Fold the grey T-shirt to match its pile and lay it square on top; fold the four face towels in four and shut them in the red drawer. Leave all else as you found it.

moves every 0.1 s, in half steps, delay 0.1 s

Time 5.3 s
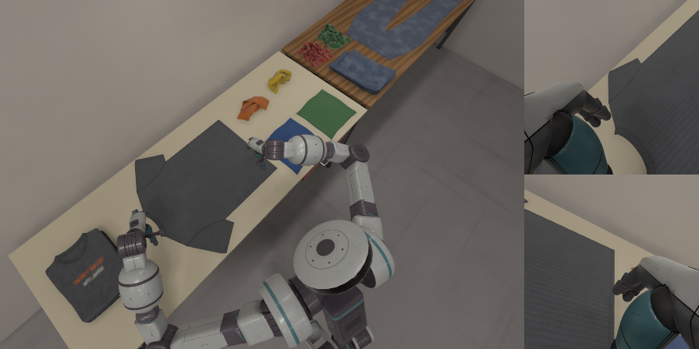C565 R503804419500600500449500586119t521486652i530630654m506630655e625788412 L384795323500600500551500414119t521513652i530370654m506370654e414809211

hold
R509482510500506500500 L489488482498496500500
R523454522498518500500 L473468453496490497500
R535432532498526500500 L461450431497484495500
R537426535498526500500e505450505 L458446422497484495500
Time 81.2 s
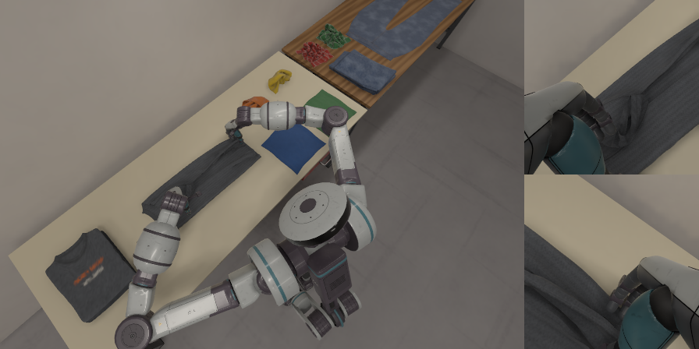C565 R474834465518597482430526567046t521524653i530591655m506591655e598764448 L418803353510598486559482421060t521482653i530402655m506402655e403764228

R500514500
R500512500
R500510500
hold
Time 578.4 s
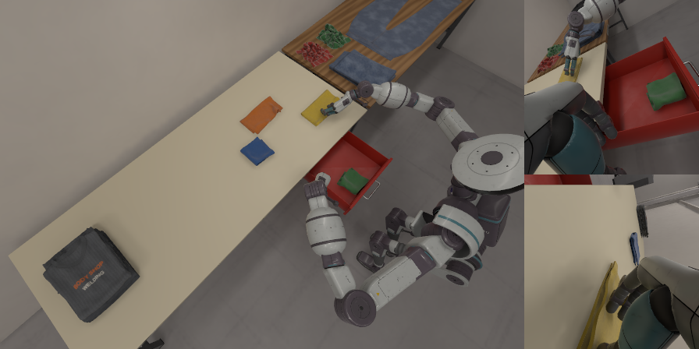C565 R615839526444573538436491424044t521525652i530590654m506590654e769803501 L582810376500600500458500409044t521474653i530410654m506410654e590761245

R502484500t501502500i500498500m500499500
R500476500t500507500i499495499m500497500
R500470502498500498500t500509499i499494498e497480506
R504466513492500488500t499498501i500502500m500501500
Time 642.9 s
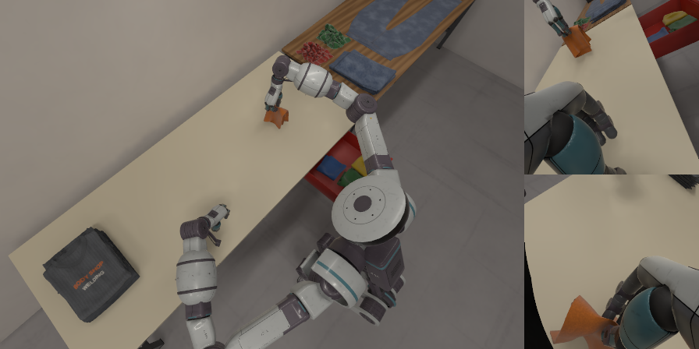C565 R532800498524593526436536432003t522548652i530571654m506571653e633759463 L461810335500600500457500410044t521474653i530410654m506410654e469762204

R550498458515500484500
R549498460515500484500t501509497
R549500460513500486500
R547500463513500486500m500498500
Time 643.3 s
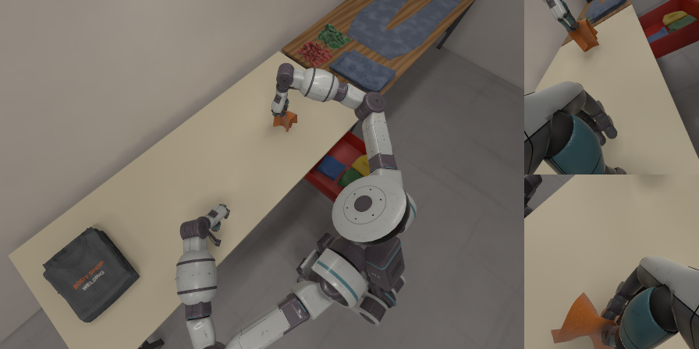C565 R543799489533586538441550437002t522547652i530571654m506571653e643756464 L461810335500600500457500410044t521474653i530410654m506410654e469761204

R530500477
hold
R500500500
Rm500498499
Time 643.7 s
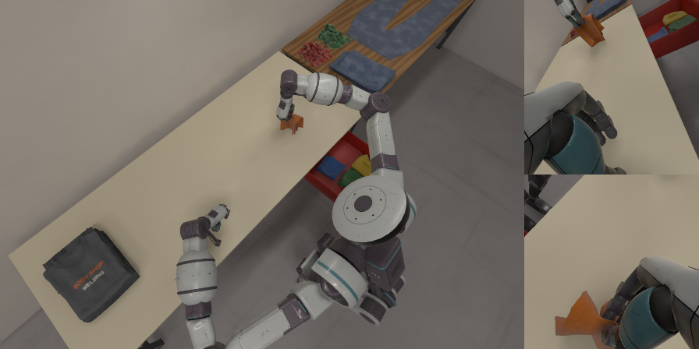C565 R549798484538582543444557440002t522547652i530570654m506570654e648756463 L462809335500600500457500410044t521474653i530410654m506410654e469761204

hold
hold
hold
hold
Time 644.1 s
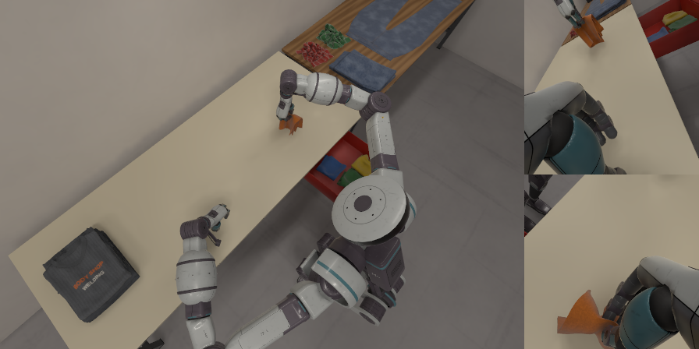C565 R549799485538582542444557440002t522547652i530570654m506570653e648756463 L461810335500600500457500410044t521474653i530410654m506410654e469761204

hold
hold
hold
hold
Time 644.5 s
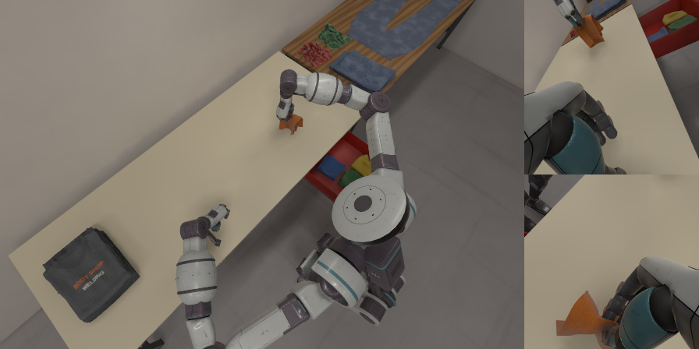C565 R549799485538582542444557439002t522547652i530570654m506570653e648756463 L461810335500600500457500410044t521474653i530410654m506410654e469761204

hold
hold
hold
hold
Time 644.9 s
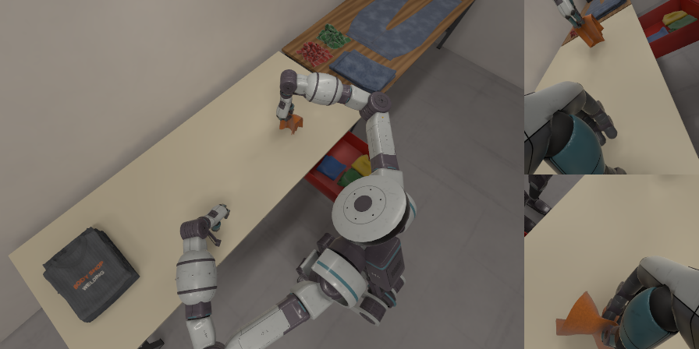C565 R549799485538582542444557439002t522547652i530570654m506570653e648756463 L461810335500600500457500410044t521474653i530410654m506410654e469761204

hold
hold
hold
hold
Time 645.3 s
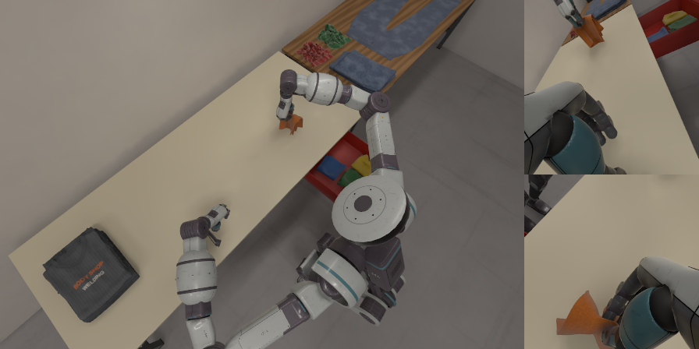C565 R549799485538582542444557439002t522547652i530570654m506570653e648756463 L461810335500600500457500410044t521474653i530410654m506410654e469761204

hold
hold
hold
hold
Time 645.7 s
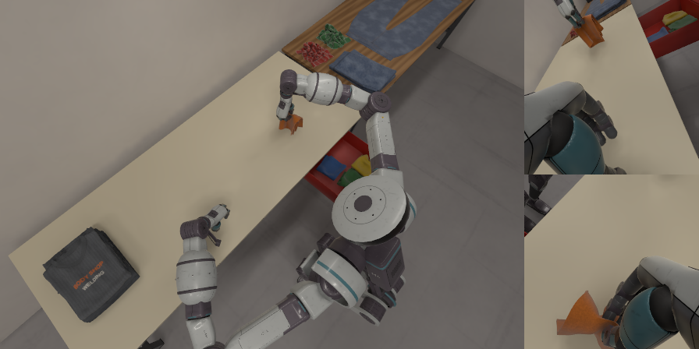C565 R549799485538582542444557439002t522547652i530570654m506570653e648756463 L461810335500600500457500410044t521474653i530410654m506410654e469761204

hold
hold
hold
hold
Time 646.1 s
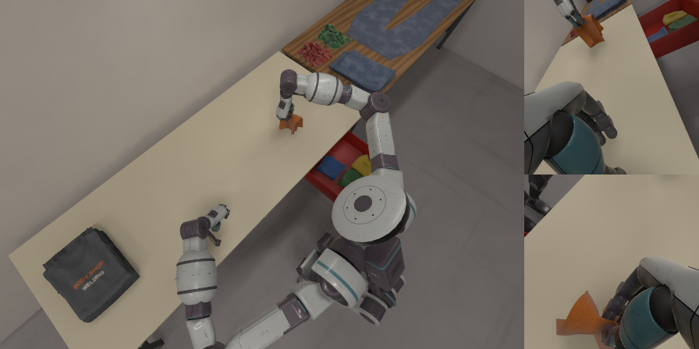C565 R549799485538582542444557439002t522547652i530570654m506570653e648756463 L461810335500600500457500410044t521474653i530410654m506410654e469761204

hold
hold
hold
hold
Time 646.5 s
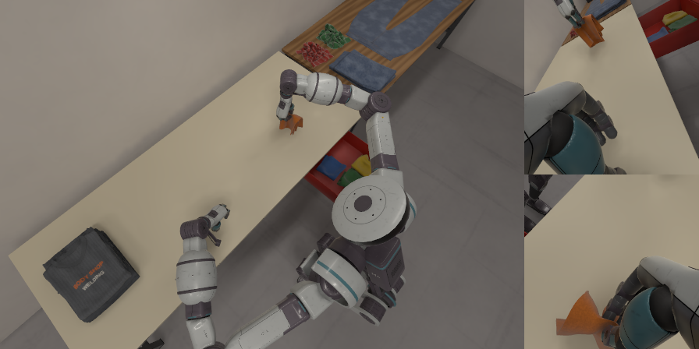C565 R549799485538582542444557439002t522547652i530570654m506570653e648756463 L461810335500600500457500410044t521474653i530410654m506410654e469761204

hold
hold
hold
L524500526513500494500
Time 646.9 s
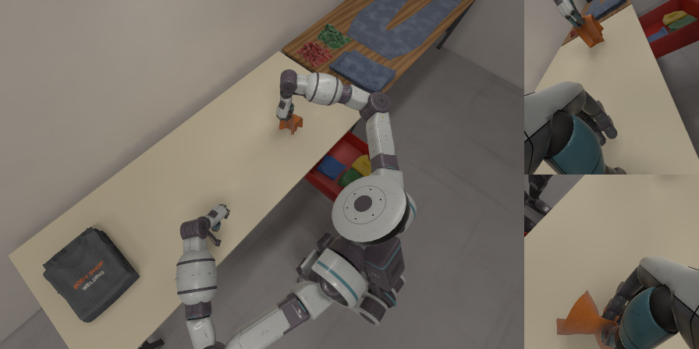C565 R549799485538582542444557439002t522547652i530570654m506570653e648756463 L461810335500600500457500410044t521474653i530410654m506410654e469761204

L548500555526498488500
L559500569533498485500
L559500569533498483500
L561502569533500483500
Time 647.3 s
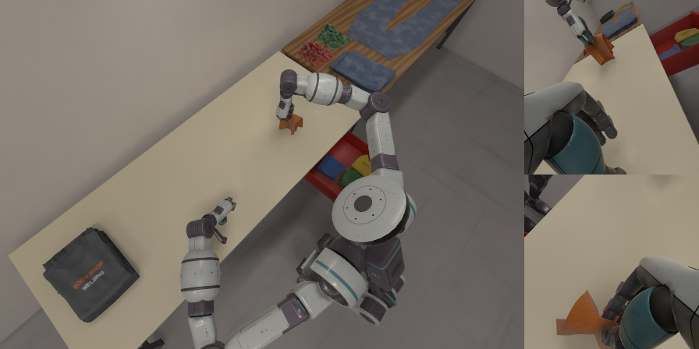C565 R549799485538582542444557439002t522547652i530570654m506570653e648756463 L471809346508598516459518411044t521475653i530410654m506410654e468763204

L558502564533500485500
L537502543522498489500e495506507
L515502517511498496500
hold
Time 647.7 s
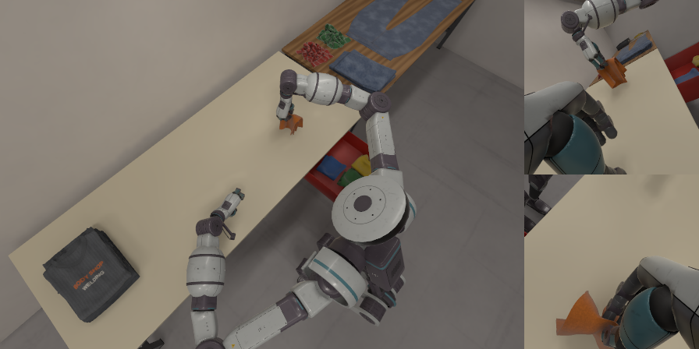C565 R549799485539582542444557439002t522547652i530570654m506570653e648756463 L480809358515593533462536415044t521475653i530410654m506410654e467765207

hold
hold
hold
hold
hold
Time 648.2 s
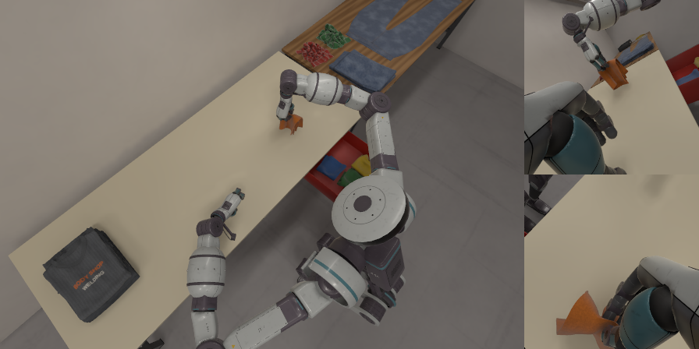C565 R549799485538582542444557439002t522547652i530570654m506570653e648756463 L480809358515593534462537416044t521475653i530410654m506410654e467765207

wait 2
R528498501e527494498
R557496501e558496495
R575494502e570498493
R573494500
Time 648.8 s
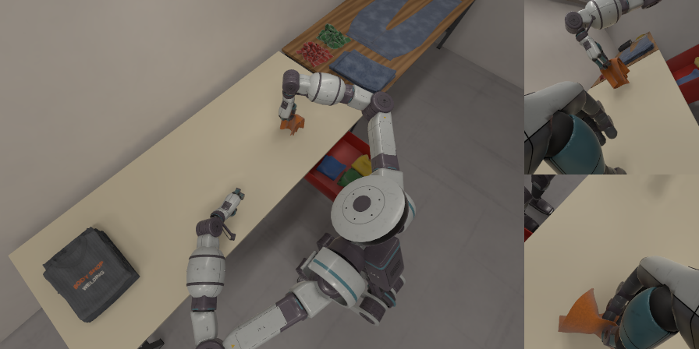C565 R554798485539582542445557440002t522547652i530570654m506570653e653756463 L480810358516593534462537416044t521475653i530410654m506410654e467765207

R571496502
R569498501
R571498502
R571498502
